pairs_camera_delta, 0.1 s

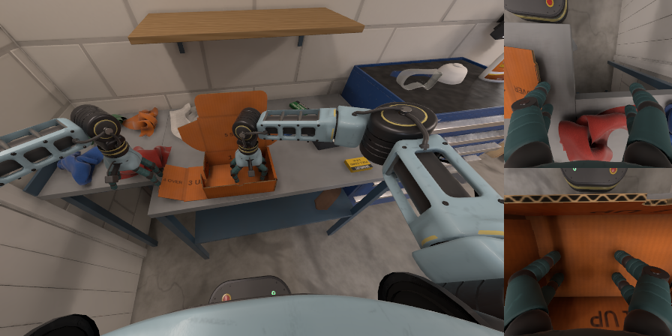R -11 23 611, 0 61 79, -99 10 -8, 74, tips 19 -46 131, 19 45 131, -19 45 131, -19 -45 131. L -372 38 550, -10 63 77, -98 7 -19, 111, tips 19 66 131, 19 -61 133, -19 -63 132, -19 66 131. Base. Head -6 52. Camera 513, 0 -62 -79

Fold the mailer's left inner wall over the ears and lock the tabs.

R: position x=+1 y=+6 z=+8 rotation rx=+0.1 ry=+0.1 rz=+0.4 grip=-3 thumb thumb_x=+1 thumb_y=+5 thumb_z=+0 index index_x=+0 index_y=+1 index_z=+1 middle middle_x=+0 middle_y=-1 middle_z=+0 ring ring_x=+0 ring_y=+2 ring_z=+0 | L: position x=+15 y=+1 z=+3 rotation rx=+2.5 ry=+9.8 rz=-3.8 grip=+1 thumb thumb_x=+0 thumb_y=+0 thumb_z=+0 index index_x=+0 index_y=-23 index_z=-12 middle middle_x=+0 middle_y=-4 middle_z=-1 ring ring_x=+0 ring_y=+0 ring_z=+0 | base forward=+0 left=+0 turn_left=+0.0 | head pan=+0.1 tilt=-0.1
